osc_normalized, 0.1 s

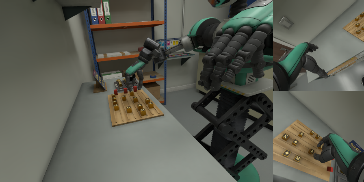R 529 -48 82, 0 0 -100, 100 5 0, 16, tips 15 25 124, 16 69 126, 6 44 74, -10 40 66, -21 39 60. L 402 360 234, -1 0 -100, -100 0 1, 96, tips 15 12 123, 21 -106 124, 4 -106 125, -12 -107 122, -28 -104 102. Camera 623 563 317, -15 -91 -37, -98 19 -8

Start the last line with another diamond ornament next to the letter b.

[-0.007, 0.128, -0.006, 0.000, 0.000, 0.000, 0.68, 0.000, 0.000, 0.000, 0.000, 0.000, 0.000, 0.000, 0.000, 0.000, 0.000, 0.000, 0.000, 0.000, 0.000, 0.000, 0.000, 0.000, 0.000, 0.000, 0.000, 0.000, -1.00, 0.000, 0.000, 0.000, 0.000, 0.000, 0.000, 0.000, 0.000, 0.000, 0.000, 0.000, 0.000, 0.000, 0.000, 0.000]
